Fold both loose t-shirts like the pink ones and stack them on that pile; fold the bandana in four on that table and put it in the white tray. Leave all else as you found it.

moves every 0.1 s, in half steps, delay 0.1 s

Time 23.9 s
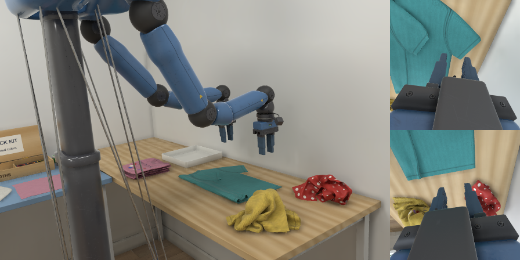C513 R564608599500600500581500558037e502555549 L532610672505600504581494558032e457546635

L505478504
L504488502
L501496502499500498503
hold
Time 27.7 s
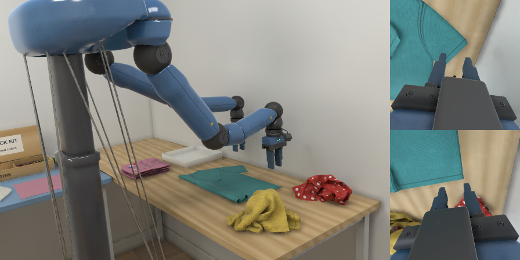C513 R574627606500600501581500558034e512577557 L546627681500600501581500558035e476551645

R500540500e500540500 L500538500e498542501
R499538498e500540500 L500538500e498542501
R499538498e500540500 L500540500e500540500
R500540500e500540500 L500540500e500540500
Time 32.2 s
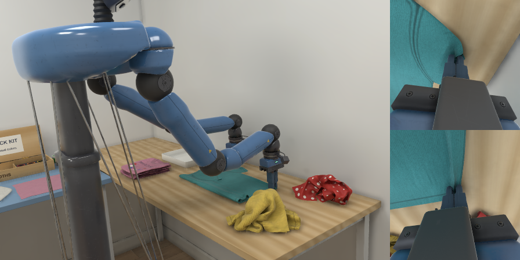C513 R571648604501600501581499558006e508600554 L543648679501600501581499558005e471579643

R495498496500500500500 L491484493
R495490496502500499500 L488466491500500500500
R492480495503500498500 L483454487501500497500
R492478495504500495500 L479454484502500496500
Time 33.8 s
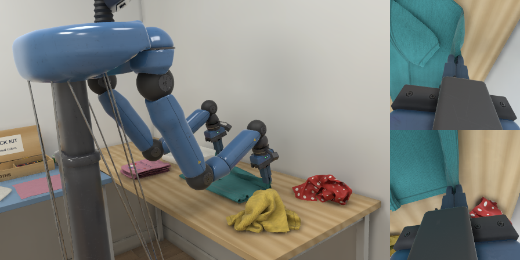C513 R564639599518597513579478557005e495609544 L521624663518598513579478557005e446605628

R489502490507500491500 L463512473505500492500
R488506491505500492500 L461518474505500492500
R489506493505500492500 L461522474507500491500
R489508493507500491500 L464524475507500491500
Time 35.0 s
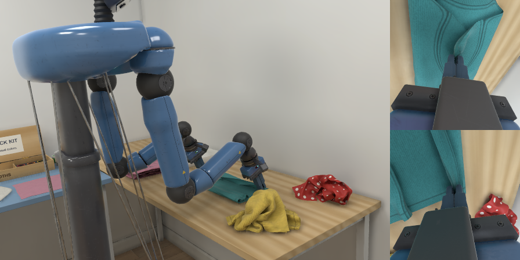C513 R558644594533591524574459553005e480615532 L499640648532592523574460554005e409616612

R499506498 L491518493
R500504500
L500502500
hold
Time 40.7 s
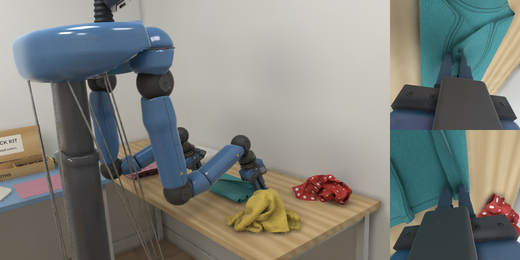C513 R557645594535590525573457553016e478615530 L497645646534591524574459553016e405616610

R496498498493500511505 L495500496492500510505
R492500495490500518500 L492500495490500515500
R488500491484500521500 L487500489486500520506
R481498488483500522500 L479500484485500523500
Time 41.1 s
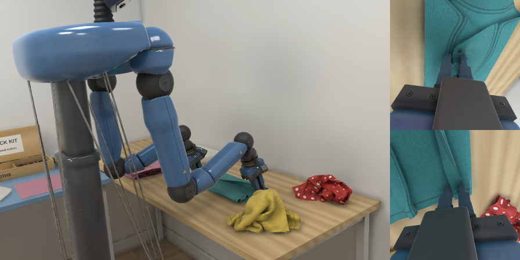C513 R556645593525595519577468555016e481614533 L496645645525595518577469555017e408616611

R475500482484500521500 L472502480484500521500
R472500480488500519500 L465500476487500517500
R469500479489500516500 L460500472490500515500
R472498480493500511500 L460498472494500510500
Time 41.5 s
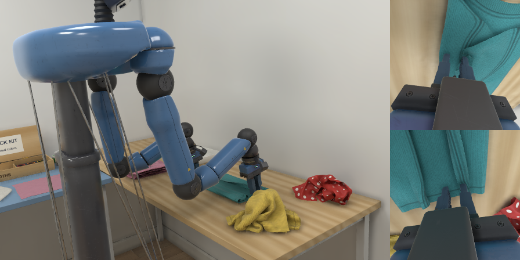C513 R550645589511599508581486558021e485613536 L489645641511599508580486558022e412615613

R475496482498500504503 L464496475496500505503
R476490484 L473492481500500500500
R477484485502500496506 L479486489502500496506
R483472487505500492500 L484478493503500494500
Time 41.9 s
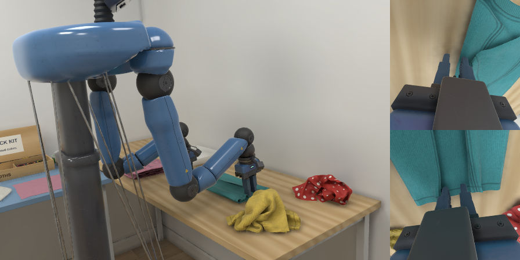C513 R545644585508599506581489558023e483614534 L482644636509599507581489558022e407616611

R484464489505500492504 L485472497505500492506
R491460493505500492500 L489468504507500491500
R496462498507500491504 L493468509508500490504
R501462502508500490500 L495468515509500488500
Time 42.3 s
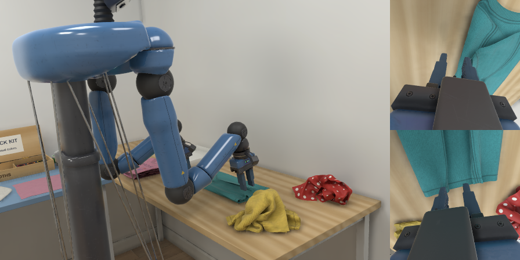C513 R542636583515598511580482557035e479615531 L479637636515598511580481557036e402616610

R502462503507500489503 L494468517511500487503
R502466503507500489500 L493470520509500488500
R501472502507500491500 L496472521507500489500
R501478502506500494500 L497480518507500491500
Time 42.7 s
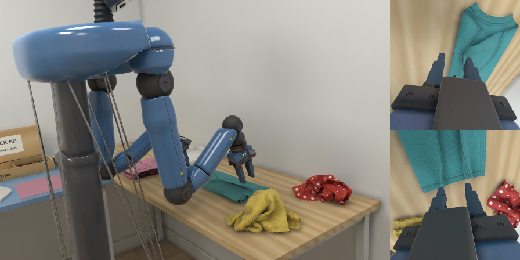C513 R542628584523596516578472556038e478615531 L478630640525595518577470556039e399615608

R501484502502500496500 L498488513506500494500
R501492502501500497500 L500492507
hold
hold
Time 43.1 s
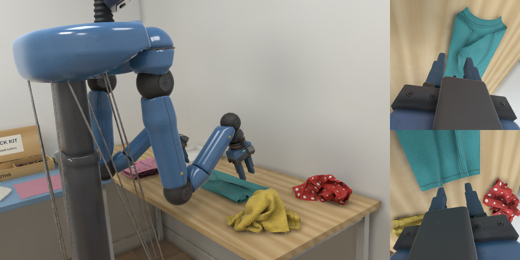C513 R543625584525595518577469555038e478615531 L478628642528594521576465555039e398615608

hold
R499496498 L500496500
R499482498e500482500 L500482500e500482500
R500466500e500464500 L500466500e497464499
R501458502e500456500 L500458500e497456499
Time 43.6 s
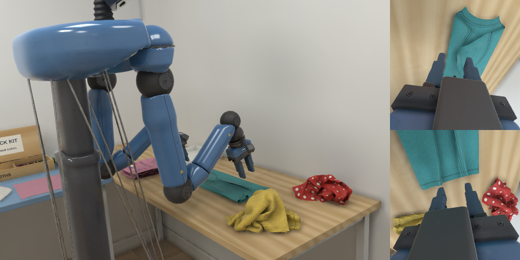C513 R543622584525595518577469555038e478614531 L478625642528594521576465555039e398614608

R498462501e499460498 L499462498e497460499
R500472500e499472498 L500474500e497470499
L500490500
hold
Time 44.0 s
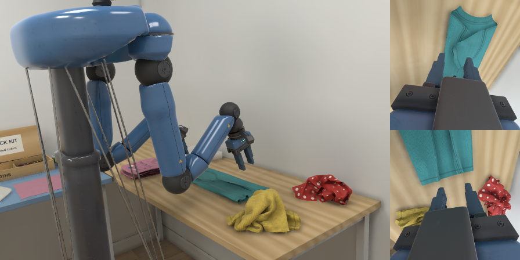C513 R543615584525595518577469555038e477605531 L478618642528594521576465555039e398605608

hold
hold
hold
B500499502
B499496509
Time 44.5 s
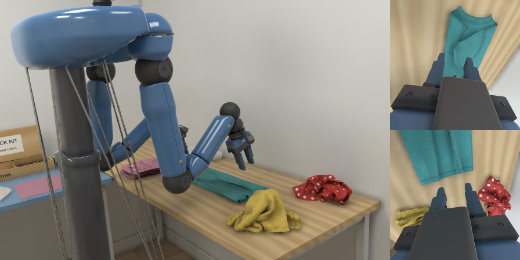C513 R543616584525595518577469555038e478605531 L478618642528594521576465555039e398605608

B497490520
R499500498 B495483533
B494477546
B493472556
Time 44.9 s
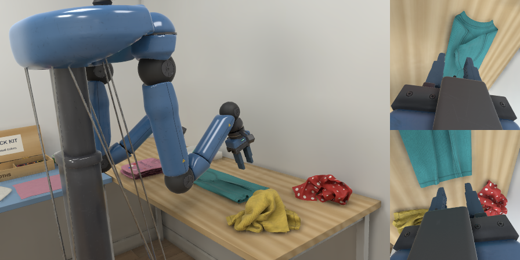C513 R542616588524595519574469560038e480605530 L474618642527594522573465559039e396605602

B492468563
B491465569
B491464573
B491464574
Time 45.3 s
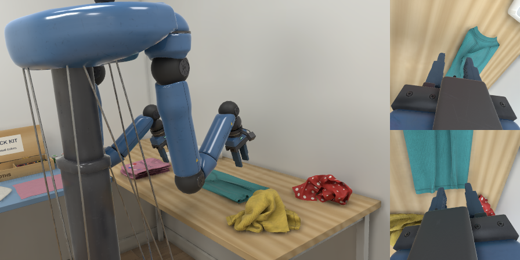C513 R539615596520595524561469573038e490605529 L462618637522594527560465572039e393605584

B492464572
B492465569
B492469563
B493473556
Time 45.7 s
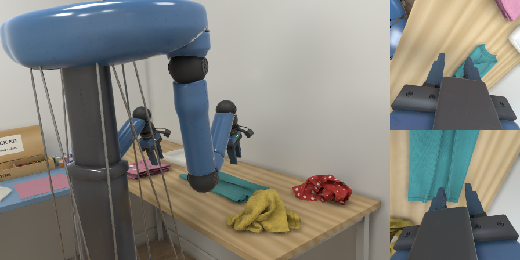C513 R534615607514595528543469584038e501605530 L450618629516594531543465583039e394605562

B494478546
B496483535
B497489522
B499495509
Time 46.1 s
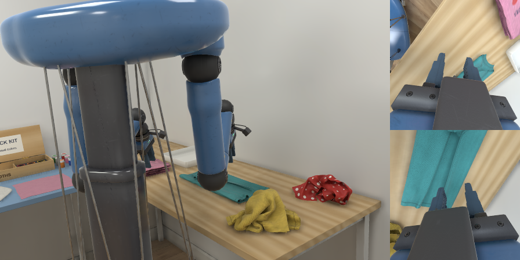C513 R529615613510595530531469590038e507605532 L443618623511594533530465589039e398605548

hold
hold
hold
hold
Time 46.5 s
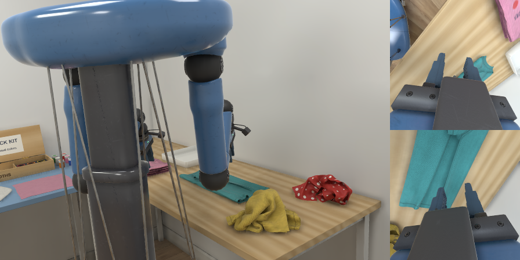C513 R529616614509595530529469590038e508605532 L442618622510594533529465589039e398605547

hold
hold
hold
hold
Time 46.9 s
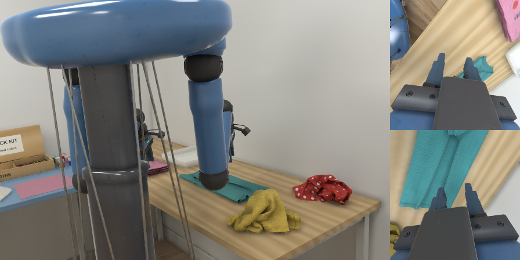C513 R529616613509595530529469590038e508605532 L442618622510594533529465589039e398605547

R500500504499498498500 L498500501501506502500
R505500509497494499500 L499500503502514503500
R506500515497492499500 L500500504502522503500
R508498518496490498500 L501500506501528506500
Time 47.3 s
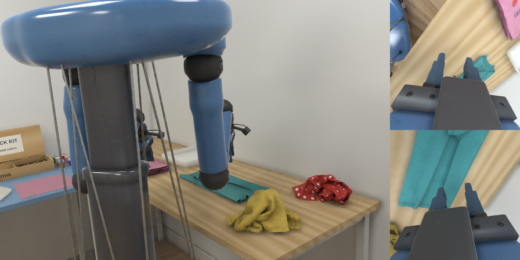C513 R529616614509595529527470591038e509605533 L442618622511594533534465587039e398605546

R507500519496490498500 L501500506502532508500
R506500522496490498500 L502500508502532508500
R503500521496488498500 L503500510501530506500
R503500521495488496500 L505500509503530505500
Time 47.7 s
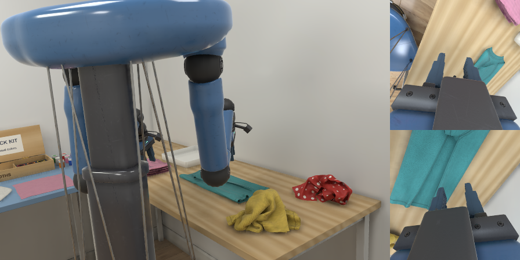C513 R531616619509596527520472594038e510604538 L443618624513594532555466576039e399605547

R502502522495488496500 L505500509504532507500
R500502523496488498500 L506500510502532508500
R498502524495490499500 L509502511501530506500
R498502524495490499500 L509502511503530505500
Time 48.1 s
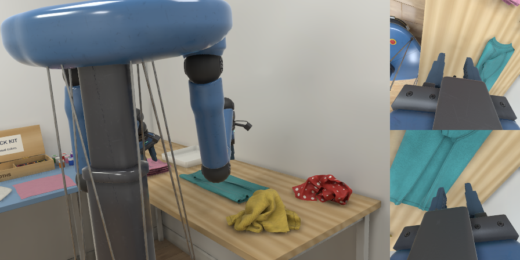C513 R531616624509597524510475596038e511602544 L444618626516594530573468560039e401606550

R497502523496488498500 L510502513504532507500
R495502524496488498500 L513502513502532508500
R495502524496490498500 L514502512502530508500
R495502526496490498500 L514502512503530505500
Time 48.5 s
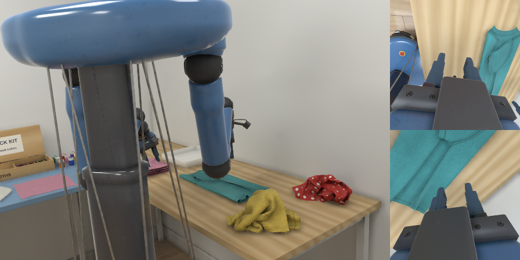C513 R530617629508597521501479598038e512601550 L446619629518594528587471540039e403606553

R493504527496488498500 L514504512503532505500
R492504526496488498500 L514504515502530508500
R492504526496490498500 L516504516502530508500
R490504527496490498500 L518504515501532506500
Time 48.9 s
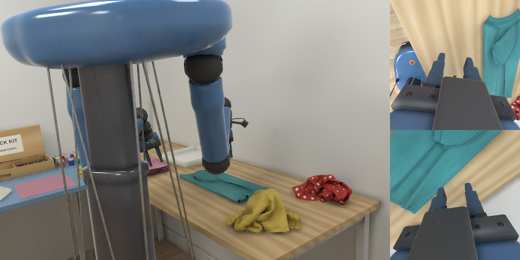C513 R529618634508598519493482598038e512599555 L449620631520595526595475520039e405606557

R490504527496488498500 L518504515503532505500
R488504528496488498500 L518504515504530507500
R488506528495490496500 L518504515504530507500
R488506528495490496500 L518506515501530506500
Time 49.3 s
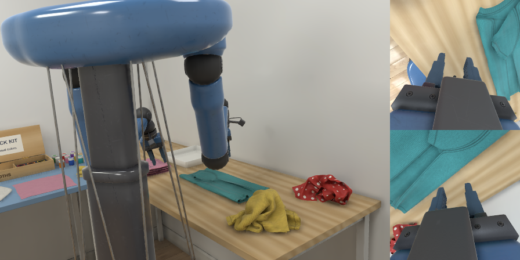C513 R527619641509598516484485598038e511596561 L453621635520595522598480494039e408605562

R486508527496488498500 L519506517501530506500
R484508528496488498500 L522506517504532507500
R486508527495490499500 L522506517504532507500
R484506528496490498500 L521508516501530506500
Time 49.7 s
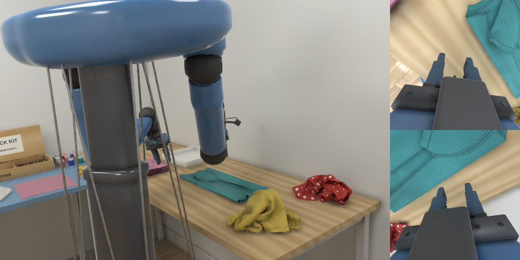C513 R524621647510599513475490596038e510593566 L458622639520596519594486470039e411604567

R484508528496488498500 L522508517501530506500
R484508528496488498500 L522508517504532507500
R482508529496488498500 L524508516504532507500
R481510527496488498500 L524508516501530506500
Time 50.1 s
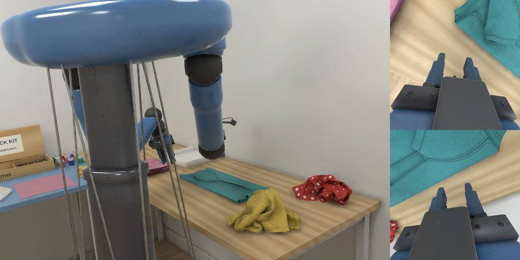C513 R520623654511599510467494594038e509590572 L463624643520597516585492448039e414603572

R481510527496490498500 L522508517501530506500
R481512527496490498500 L524510516504530507500
R481510530496490498500 L524510516504530507500
R480514528496488498500 L525512518503530505500
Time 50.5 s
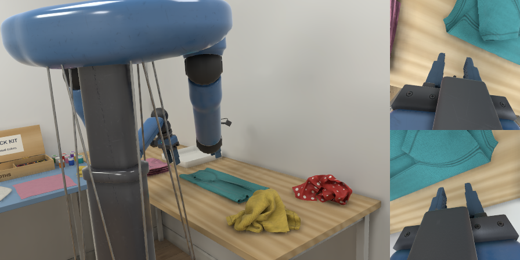C513 R516625660512599508459498591038e507585578 L468627647518597513571497429039e418601577

R478526529497486502500 L526524520500520507500
R476540530496484505500 L528538520497508506500
R475554529498484504500 L530550519497504506500
R476560526498486504500 L527556519497502506500
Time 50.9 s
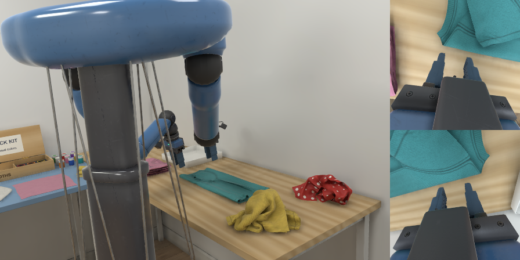C513 R511631667511599506449500586038e505580584 L474632651515598511559500419039e422599582

R480550521499490505500 L521546516498500504500
R486532515500492504500 L515530510498498501500
R494516506 L508514505
L502502499500500500500
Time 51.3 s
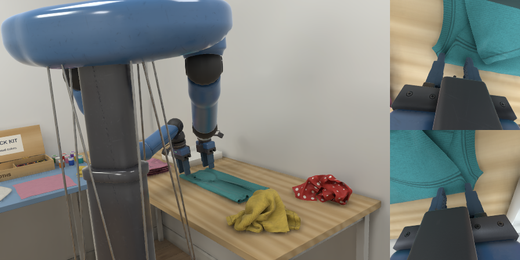C513 R507642672507600505442500582038e504574589 L479642655511599508558500419039e426597586

L499498498
hold
R500500500 L500502500
R502512499 L503514498
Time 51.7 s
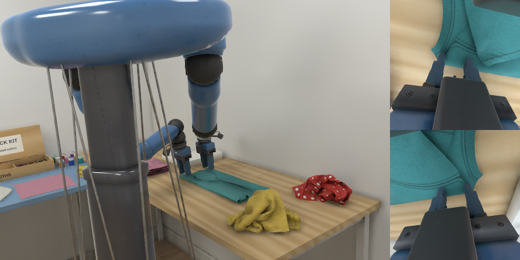C513 R507643672507600505442500581038e504574589 L479643655511599508558500419039e426597586

R501522497 L504524495
R501518497 L502518496500500500497
L501508497500500500496
L500500500500500500509
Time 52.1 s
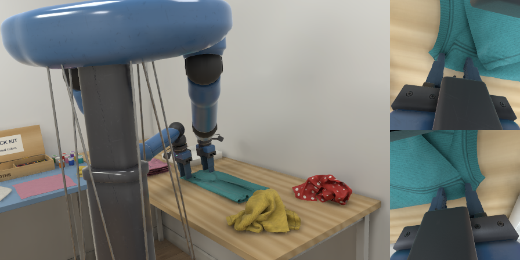C513 R507646671507600505442500581038e504573590 L480647654511599508558500419039e426597585

L500502500
R500502500
R502504499
R500504500 L500504500
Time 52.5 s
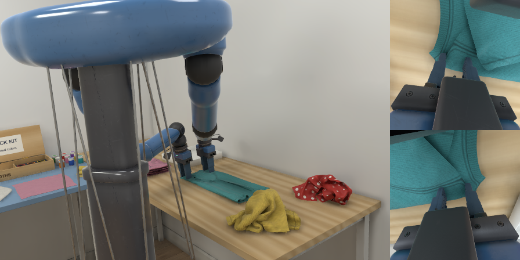C513 R507647671507600505442500581038e504573590 L480647654511599508558500419038e426597585

hold
R500502500
R501504502 L500504500
hold
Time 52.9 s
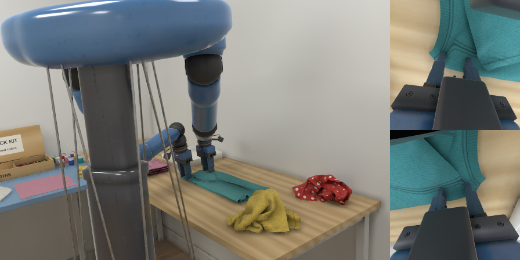C513 R507647671507600505442500581038e504573590 L480647654511599508558500419038e426597585

hold
hold
R502504499500500500490 L500504500500500500492
R502504496500500500490 L501506497
R504504495 L502506496500500500490
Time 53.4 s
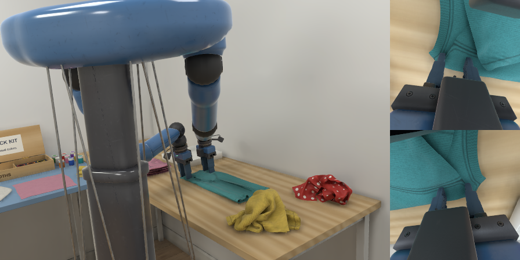C513 R507647671507600505442500581038e504573590 L480647654511599508558500419038e426597585

R504506495 L504504495
R504506495500500500490 L504506495500500500490
R504506495 L504506495500500500490
R504506495500500500490 L501504495498500501496
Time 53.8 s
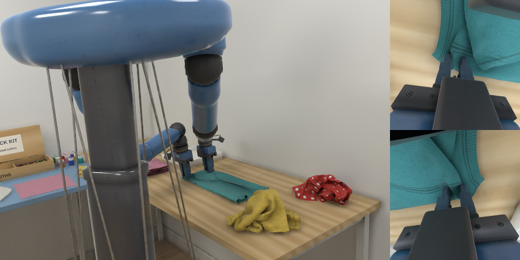C513 R508647670507600505442500581022e505574589 L481647653511599509558501419018e426597585

R504506495 L501506495
R504506495500500500497 L504506495499500498494
R504508495 L504506495
R504506495500500500497 L504506495500500500497
